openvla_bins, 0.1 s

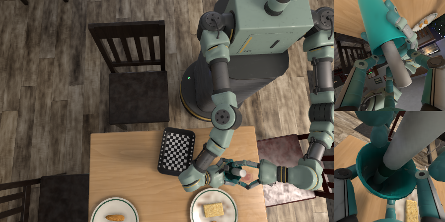R 291 288 922, 84 8 54, 1 99 -16, 66, tips 0 -58 148, 24 16 147, -27 23 151. L 287 235 840, -84 0 54, -12 97 -20, 44, tips 0 53 146, 17 -9 147, -16 -9 146. Camera 1865, 0 -21 -98

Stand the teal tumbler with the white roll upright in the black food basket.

128 128 128 128 128 128 92 128 128 128 128 128 128 128 128 128 129 128 127 128 128 128 83 128 122 128 134 124 128 122 124 128
